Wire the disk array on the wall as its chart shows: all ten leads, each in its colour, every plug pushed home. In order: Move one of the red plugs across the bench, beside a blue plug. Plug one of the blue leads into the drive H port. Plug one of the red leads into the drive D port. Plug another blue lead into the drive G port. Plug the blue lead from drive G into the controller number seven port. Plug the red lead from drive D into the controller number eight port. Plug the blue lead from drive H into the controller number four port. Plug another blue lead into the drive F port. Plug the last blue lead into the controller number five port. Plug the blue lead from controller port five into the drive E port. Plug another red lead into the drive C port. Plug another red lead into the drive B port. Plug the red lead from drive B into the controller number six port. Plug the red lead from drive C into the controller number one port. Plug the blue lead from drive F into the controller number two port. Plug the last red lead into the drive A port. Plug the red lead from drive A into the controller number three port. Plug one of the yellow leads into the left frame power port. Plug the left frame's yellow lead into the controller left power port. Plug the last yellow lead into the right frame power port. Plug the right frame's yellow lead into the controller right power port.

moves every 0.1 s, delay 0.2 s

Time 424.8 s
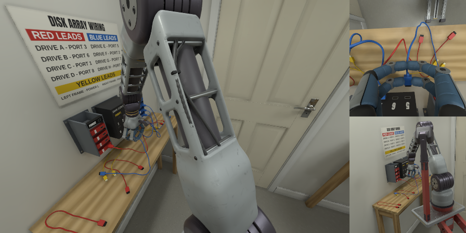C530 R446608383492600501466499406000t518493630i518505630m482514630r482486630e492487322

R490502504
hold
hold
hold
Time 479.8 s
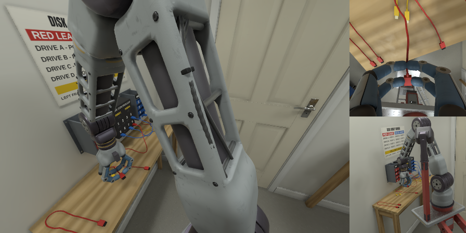C530 R445606331509599494557500582000t519492630i518505630m482514630r482486630e494477296

R499456494498471496500
R499456494499470496500
R500456495499471496500
R500460495500474496500
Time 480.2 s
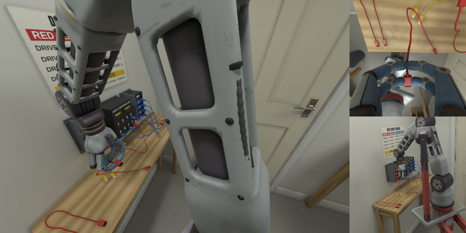C530 R445588329515599497518500598000t519492630i518506630m482514630r482486630e502473289

R500466496500477496500
R500476496500483497500
R500485498500490499500
R500493499500496499500
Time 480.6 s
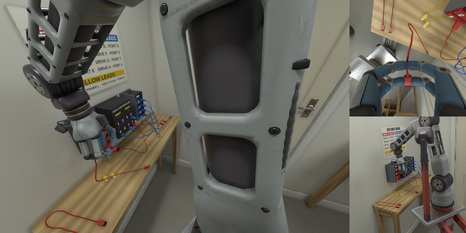C530 R445574327520598503485500599000t519492630i518506631m482514630r482486630e508471284

hold
hold
hold
hold
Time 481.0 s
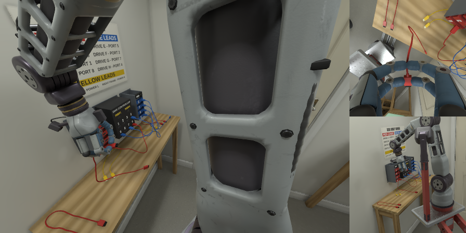C530 R445572327521598504481500598000t519492630i518506631m482514630r482486630e508471283

R499497500500497500500
R498493500500492499500
R496487500501485498500
R494481501501479497500
R493475501502473496500
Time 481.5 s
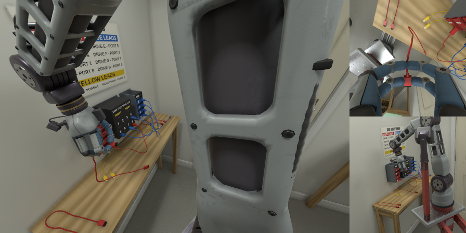C530 R445570327521598506474500597000t519492630i518506631m482514630r482486630e509471283

R493473502502470496500
R493473501503471496500
R494475502503474497500
R495479501503478498500t499517487i500474478
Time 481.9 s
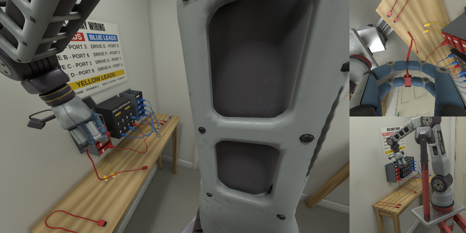C530 R442558328522596518436500577000t519492630i518505631m482514630r482486630e511470280

R496482501502482498500
R495484500501486498500
R495485500501488499500
R496486500501488500500
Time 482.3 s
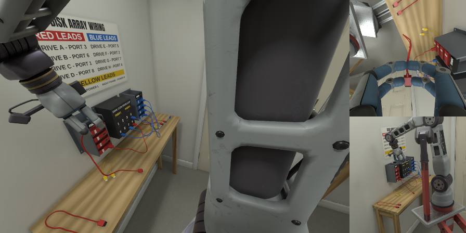C530 R440551328519595526419500558000t518492630i518505631m482514630r482486630e514470278

R497486500501489500500
R497488500501491500500
R497489500501493500500
R498491500501495500500
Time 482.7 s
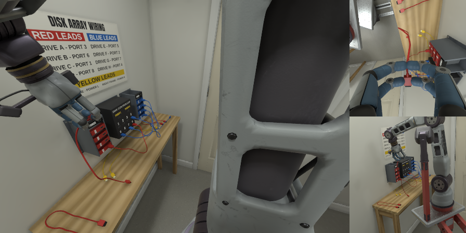C530 R438545328515594530410500544000t518492630i518505630m482514630r482486630e517470277

R499492499500496500500
R500493499
R500493500500498500500
R499494500
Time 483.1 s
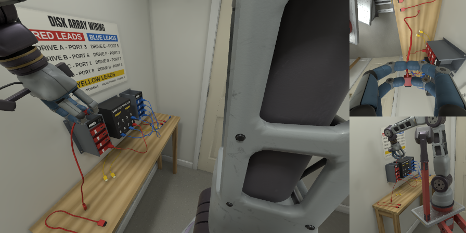C530 R437541328512594532407499537000t518492630i518505630m482514630r482486630e518469276

R499494499500498500500
R500494499
R500493500500498500500
R500494500
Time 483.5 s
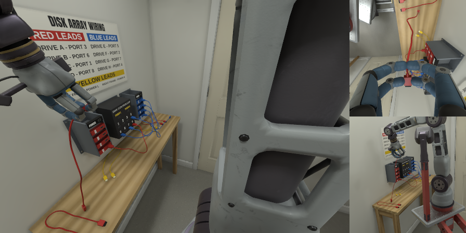C530 R437539328512594532406500535000t518492630i518505630m482514630r482486630e519469276

R500495500500499500500
R500497500
R500498500500499500500
hold
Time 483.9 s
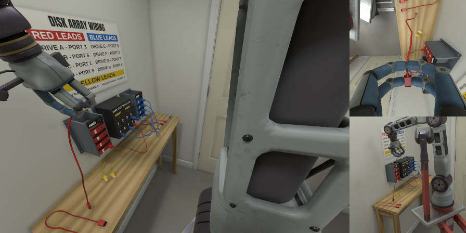C530 R437536328511594532406499534000t518492630i518505630m482514630r482486630e519469276

hold
hold
hold
hold
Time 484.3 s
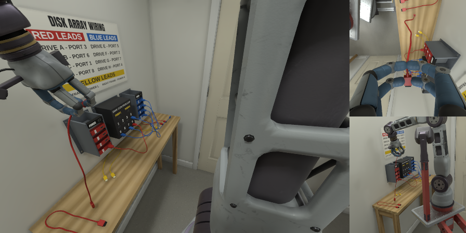C530 R437536328511594532406499533000t518492630i518505630m482514630r482486630e519469276

hold
hold
hold
hold
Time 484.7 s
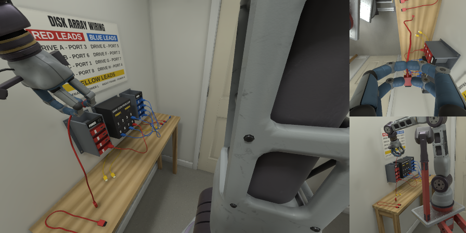C530 R437536328511594532406499533000t518492630i518505630m482514630r482486630e519469276

hold
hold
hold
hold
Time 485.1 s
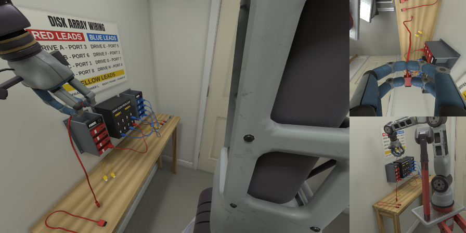C530 R437536328511594532406499533000t518492630i518505630m482514630r482486630e519469276

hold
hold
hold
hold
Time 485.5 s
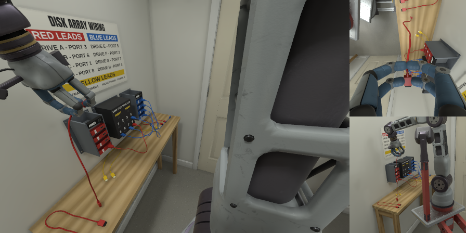C530 R437536328511594532406499533000t518492630i518505630m482514630r482486630e519469276

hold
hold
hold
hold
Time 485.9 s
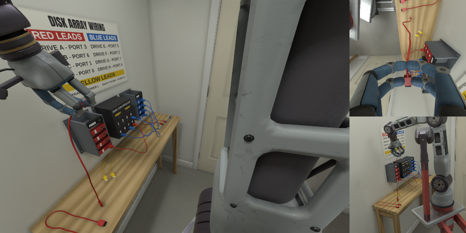C530 R437536328511594532406499533000t518492630i518505630m482514630r482486630e519469276

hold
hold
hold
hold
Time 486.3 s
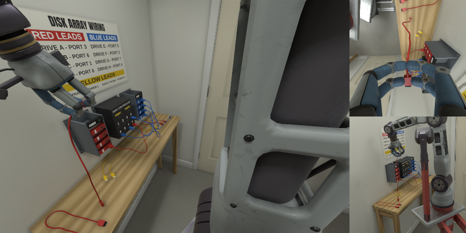C530 R437536328511594532406499533000t518492630i518505630m482514630r482486630e519469276

R500501502
R501504505
R502508510500499499500
R504512515
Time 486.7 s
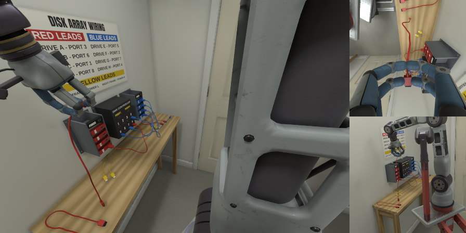C530 R437537329511594532406499533000t518492630i518505630m482514630r482486630e519469276

R504516519500498500500
R505519521500497500500
R506522522499494500500
R507525521498491501500
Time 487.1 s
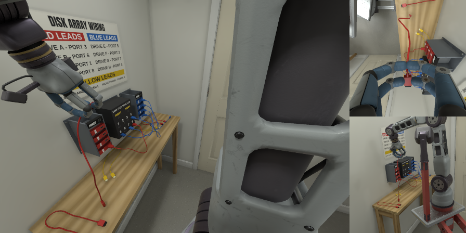C530 R439542335511594532405500531000t518492630i518505630m482514630r482486630e518469277

R509528520497486501500
R510531520496482501500
R510534520495480501500r500527481
R510535519495478500500
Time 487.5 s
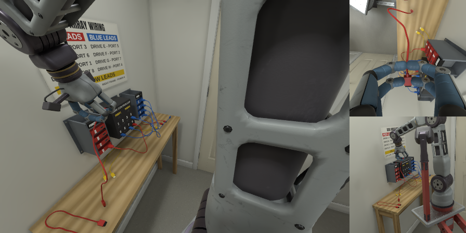C530 R442553344505595530401501516000t518492630i518505630m482514630r482486630e518470279

R509535517495475500500
R508535516495472499500
R506535514495468498500
R504536512495464498500
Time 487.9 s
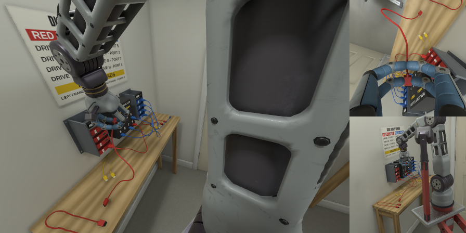C530 R445568351496597523402500482000t518492630i518504630m482514630r482486630e515470283

R501535511495462498500i500475479
R499536511496461497500t500518486
R494535511497463496500
R488533510497466496500
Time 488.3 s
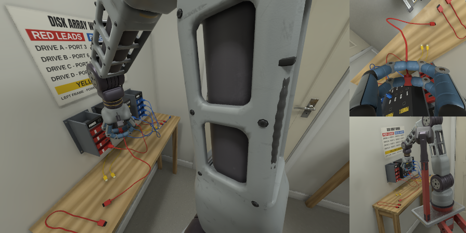C530 R447583356490599512423500437000t518492631i518504630m482514630r482486630e508472292

R481529509498472496500i500475479m500474481
R476523509499480497500
R475516508500488498500
R478510508500494499500
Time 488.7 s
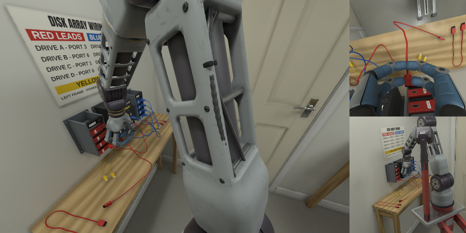C530 R441596360493600504458500409000t519492631i518504630m482514630r482486630e497478303

R484505505
R490503503
R495500502
hold
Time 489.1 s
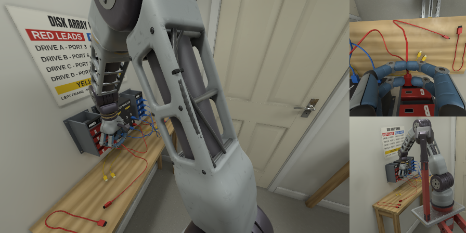C530 R433600363494600503465501406000t519492631i518504630m482514630r482486630e491481307

R500500500
hold
hold
hold
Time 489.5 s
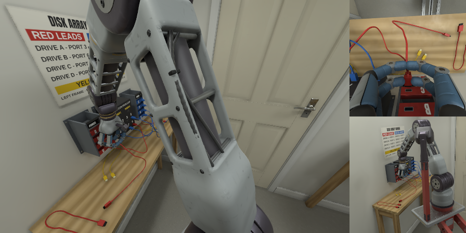C530 R432600363494600503465501406000t519492631i518504630m482514630r482486630e491481308

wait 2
R498500501
R496499501
R495499502
R495499502
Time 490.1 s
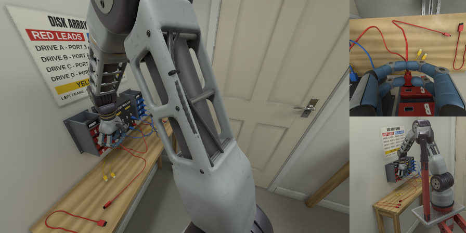C530 R431600363494600503465501406000t519492631i518504630m482514630r482486630e490481308

R495500502
R496500501
R496500501
R496500501
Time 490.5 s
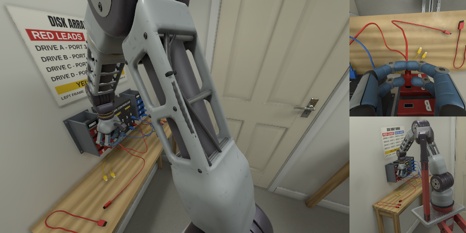C530 R429599364494600503465501406000t519492631i518504630m482514630r482486630e489482309

R496500501
R495499502
R494499502
R493500502
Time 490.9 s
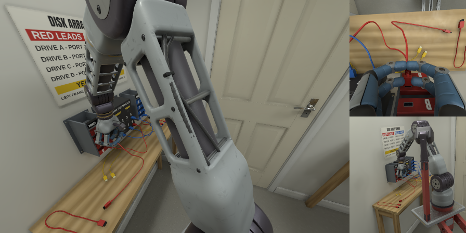C530 R428599364494600503465501406000t519492631i518504630m482514630r482486630e488483309

R493500503
R493500503
R493500503
hold
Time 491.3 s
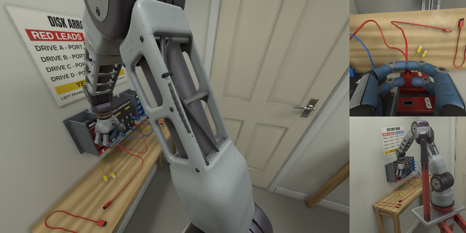C530 R427599365494600503465501406000t519492631i518504630m482514630r482486630e488483309

R497500501
R499500501
hold
hold
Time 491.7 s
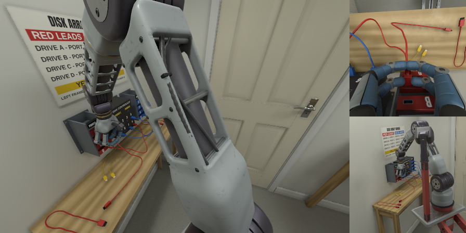C530 R427599365494600503465501406000t519492631i518504630m482514630r482486630e488483309

R500500500
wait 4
Rt500513489i500482485m500479486r500522485
Rt500501496i500498495m500491495r500509494
Rt500492499i500512500m500502500r500498499
Rt500490500i500514501m500504501r500496500
Rt500491501i500514502m500505501r500495501
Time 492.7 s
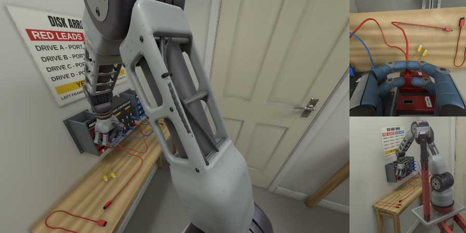C530 R427599365494600503465501406000t519490629i518506628m482514630r482486630e488483309

Rt500496501i500506501
Rm500501500r500499500
hold
R500499500t500501500
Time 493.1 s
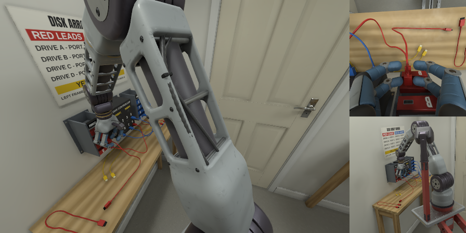C530 R427599365494600503465501406021t519481631i518518630m482518631r482482630e488483309

R500498500
R501495499
R502493499
R503490499
R504489499
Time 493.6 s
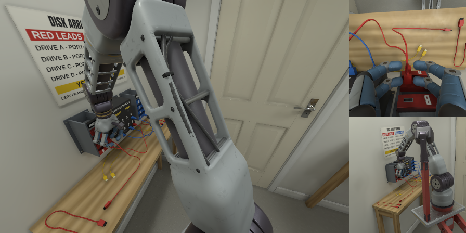C530 R428598364494600503465501406020t519482631i518518630m482518631r482482630e489482308

R505490498
R504494498
R502497499
hold
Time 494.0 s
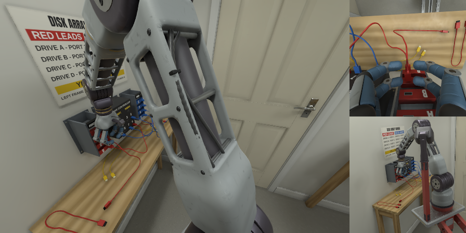C530 R429594364494600503465501406020t519482631i518518630m482518631r482482630e491481307

hold
R506499498
R513498495500502500500
R524496489500509501500
R532497483500517500500
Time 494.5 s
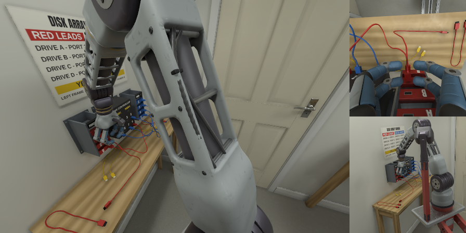C530 R432593363494600503464501407020t519482631i518518630m482518631r482482630e493479305

R539496475500527500500
R538498469500536500500
R534500463499543500500
R525503459499546500500
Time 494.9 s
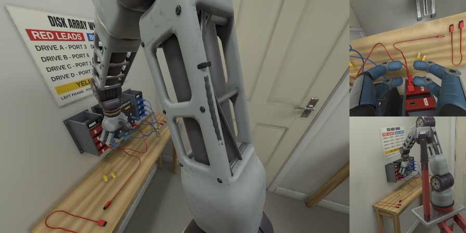C530 R444592355494600505439501421020t519482631i518518630m482518631r482482630e504474295

R516505455499547500500
R509508452499547500500
R501514454499547499500
R493520458499548500500
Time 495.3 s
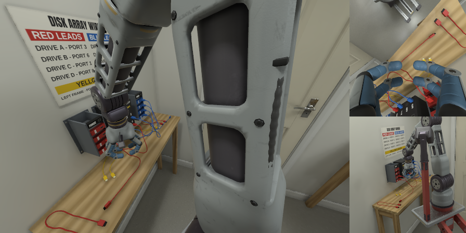C530 R454593338498600508404500474020t519482631i518518630m482518631r482482630e512471285

R486527462499548500500
R483531464499548500500
R482533466499548500500
R484533467500548501500
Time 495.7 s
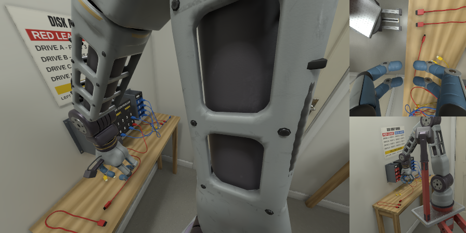C530 R450602320503600507408500540020t519482631i518518630m482518631r482482630e504472285

R486534467500548501500
R487534467499547501500
R489534468499546501500
R491534469500543501500
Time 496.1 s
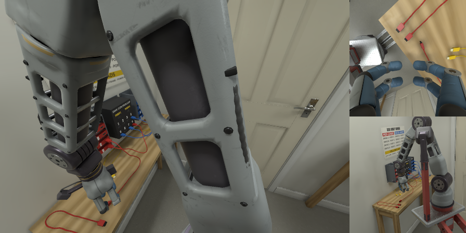C530 R444616306507600504454500589020t519482631i518518630m482518631r482482630e489477286

R492533473500536500500
R492530477499527500500
R494523484499515501500
R496516490500506501500
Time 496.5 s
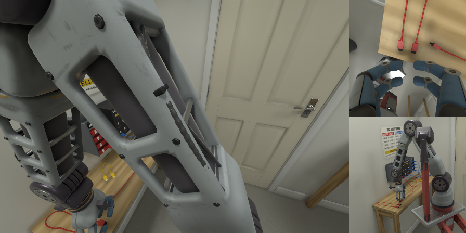C530 R440630294508600500508499600020t519482631i518518630m482518631r482482630e474484285

R498508496500502501500
hold
hold
hold
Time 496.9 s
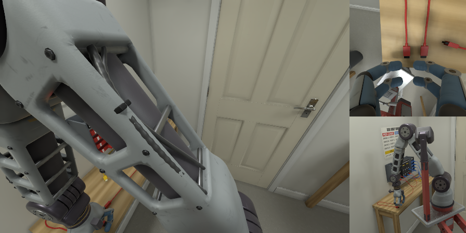C530 R439636291507600499518500598020t519482631i518518630m482518631r482482630e470486284

hold
R494503501500501499500
R487506502500503499500
R478511504500505500500
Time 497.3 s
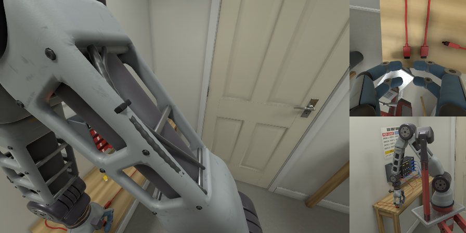C530 R438636291507600499519500598020t519482631i518518630m482518631r482482630e469486284

R474514505500506500500
R475517505500506500500
R480516503500505500500
R488513502
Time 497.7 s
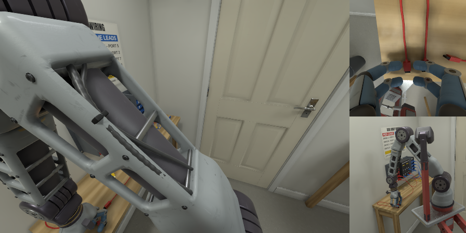C530 R428642293508600498526500596020t519482631i518518630m482518631r482482630e461493286

R495509501500501500500
R499504500
hold
R500502500
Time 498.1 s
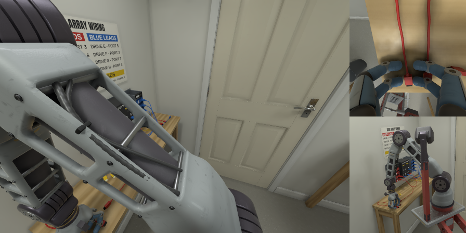C530 R425645293508600498529500596020t519482630i518518630m482517630r482482630e457496287

Rm500501501
Rt500499500
hold
Rm500501501
Rm500501502
Rt500501500i500498500m500500501r500501500
Rt500505500i500495500m500496501r500505500
hold
Rt500504500i500495500m500496500r500505500
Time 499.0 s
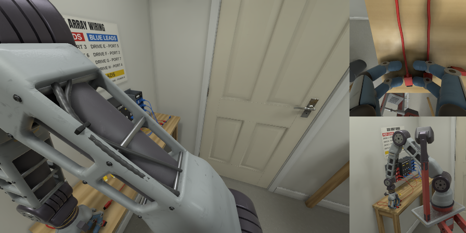C530 R425645293508600498529499596017t519484630i518516630m482516630r482483630e457496287

Rt500503500i500495500m500501500r500499500
Rt500503500i500495500r500499500
Rt500503500i500495500
Rt500503500i500495500
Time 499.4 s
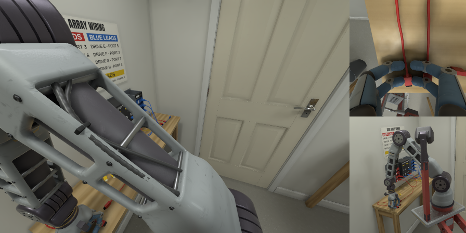C530 R425645293508600498529499596007t519488630i518511630m482515630r482485631e457496287

Rt500503500i500495500
Rt500503500i500495500
Rt500504500i500495500
Rt500501500i500497500
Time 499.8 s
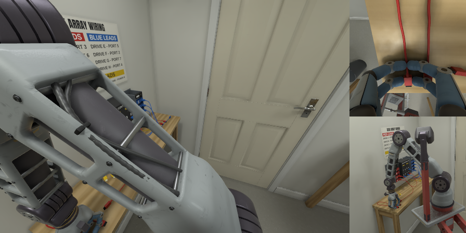C530 R425645293508600498529499596000t519491631i518506631m482516630r482484631e457496287

Rt500506496i500489494m500490496r500511495
R501503500t500512491i500480485m500480489r500521488
Rt500517486i500474477m500475482r500526481
Rt500518486m500475483
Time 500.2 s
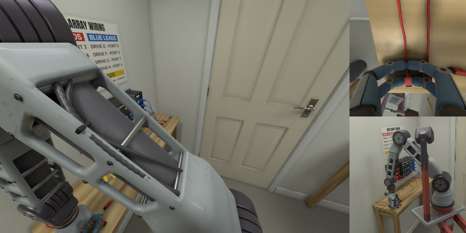C530 R425645293507600498529500596000t519491631i518506631m482515629r482487630e457496287

R501502499i500474478
R501499499
R501494499
R500488500
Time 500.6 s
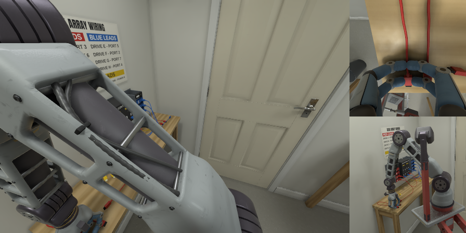C530 R425645293508600498529499596000t519492630i518505630m482515629r482487630e457496287

R500483500
R500485500
R500488500
hold
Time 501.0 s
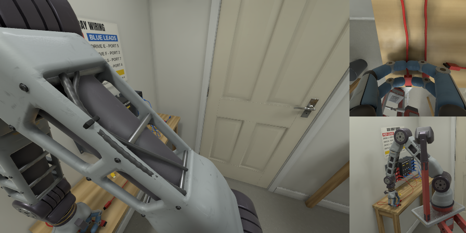C530 R425639293507600498529500596000t519492630i518505630m482515629r482487630e461492286

R500497500
hold
hold
hold
